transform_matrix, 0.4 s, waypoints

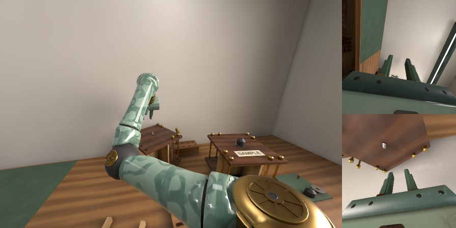R 591 -512 1046, 40 -34 -85, 68 74 2, 30. L 531 475 1007, 77 -63 0, 0 1 100, 34. Base. Head -60 18. Camera 194 -81 1245, 48 -83 -30, -87 -50 0
right matrix: -0.620 0.676 0.398 0.591 0.583 0.736 -0.343 -0.512 -0.525 0.020 -0.851 1.046; gripper: 0.030
left matrix: 0.635 0.002 0.773 0.531 0.773 0.006 -0.635 0.475 -0.006 1.000 0.002 1.007; gripper: 0.034
base: 0.000 0.000 0.000
head: -1.047 0.309

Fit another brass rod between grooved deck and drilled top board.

right matrix: -0.649 0.576 0.497 0.480 0.459 0.817 -0.349 -0.635 -0.607 0.002 -0.795 1.026
left matrix: 0.635 0.002 0.773 0.532 0.773 0.006 -0.635 0.475 -0.005 1.000 0.002 1.007; gripper: 0.035
head: -1.045 0.309
